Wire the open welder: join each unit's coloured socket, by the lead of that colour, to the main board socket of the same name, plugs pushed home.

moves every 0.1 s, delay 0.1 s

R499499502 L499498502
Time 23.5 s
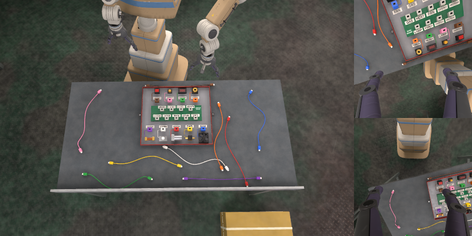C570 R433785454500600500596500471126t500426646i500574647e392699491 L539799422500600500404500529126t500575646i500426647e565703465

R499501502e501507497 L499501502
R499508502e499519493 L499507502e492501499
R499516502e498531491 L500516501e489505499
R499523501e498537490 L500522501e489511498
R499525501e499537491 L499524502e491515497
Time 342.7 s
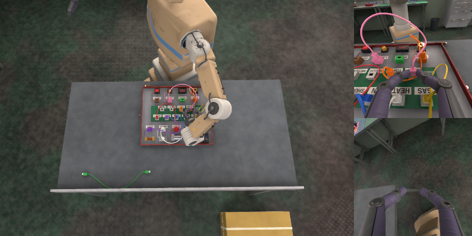C570 R358788511450581469510541591027t500478646i500521647e404731585 L523846388495553585600502504008t500513646i500489646e549765357

L499498504
L498499504
hold
L500500502
L500502503
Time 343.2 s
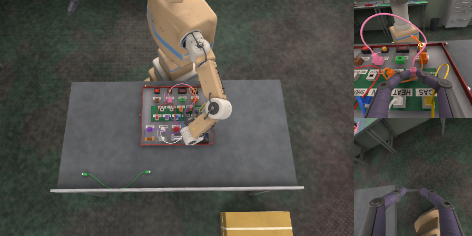C570 R358788511450581469510541591027t500478646i500521647e404731585 L522846389496553585600502504008t500513646i500489646e549765357

L500503502
L501504501
L501505501t500485493i500522489
L501506502t500482492i500525487
L501507502t500479490i500529484
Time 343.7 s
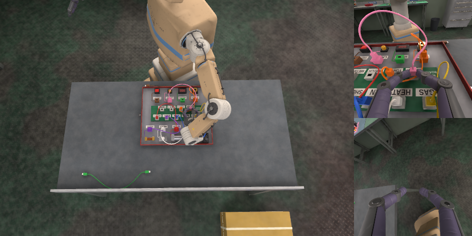C570 R358788511450581469510541591027t500478646i500521647e404731585 L522848389496553585600502504008t500513646i500489646e548766357

L501507501t500477488i500532481
L500506501t500475486i500535478
L500506501t500474485i500536477
hold
hold
R502500499 L501502501t500477488i500532481
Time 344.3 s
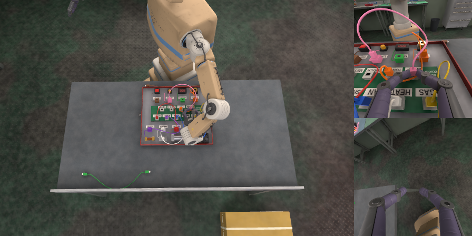C570 R358788512450581469510541591027t500478646i500521647e404731584 L522849389496552585600502504007t500513645i500489645e547767357

R504500499500500499500 L501500500t500489495i500517492
R506501498500500498500 L501499500t500504500i500497500
R507501498500500498500 L501499500t500509501i500489501
R508502498501500498500 L502499500t500509501i500488501
R508502498501500498500 L502496499t500509501i500489501
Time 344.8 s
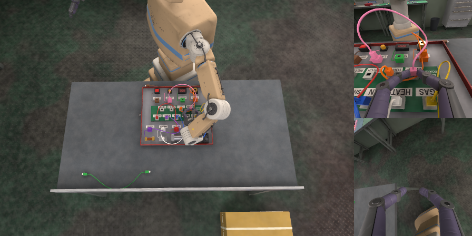C570 R360790510452582470511540591027t500478646i500521647e403731583 L522848389496553585600502504017t500518645i500484646e548766357

R507503498500501498500 L501486494t500506501i500496501
R507503499500501498500 L500475489500501501500
R507503499500500498500 L495470491499506503500i500501500
R507503499500500498500 L488469496498512505500t500498500
R506503499500500498500 L485474501497516507500t500497500i500501500
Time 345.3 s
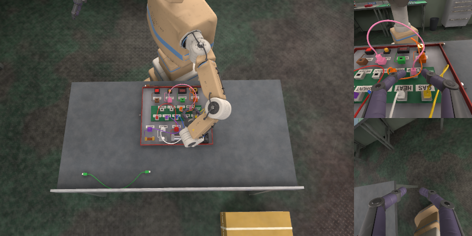C570 R364792509454584471513539591027t500478646i500521647e403730582 L521839385499554584600505498031t500525647i500477647e546761356

R506503499500500498500e501495496 L484480504497516507500
R507502498500500498500e502493495 L484483505497517508500
R507502499500500498500e501494495 L484484505496518508500
R507502499500500497500 L484485505496518508500
R507502499 L483486505497517508500
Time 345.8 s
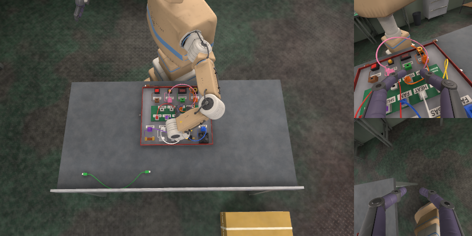C570 R367793508458586471515538591027t500478646i500521647e403728580 L513829386516561577593518466028t500523646i500478647e537752355

R507503499500501498500 L483486505497517508500
R507503498501501498500 L484486505496517509500
R507502498501500498500 L484486504496517509500
R507502499500500498500 L484487503497517508500e476479505
R507503499500500498500 L484487503496518508500e474475508
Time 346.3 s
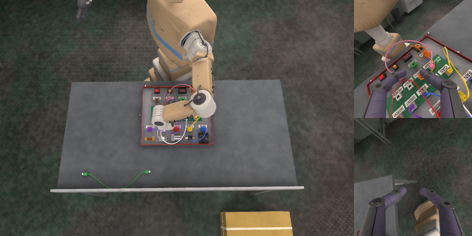C570 R370795506460588472517536592027t500478646i500521647e403727578 L504823387530570565574527438028t500522646i500478647e526744357

R507503499500500497500 L485486502496517508500e476477509
R507502498 L485487501496517508500
R507502498500500498500 L484487500496517508500
R507502498500501498500 L485488500496517508500
R507502498500501498500 L485488499496518508500
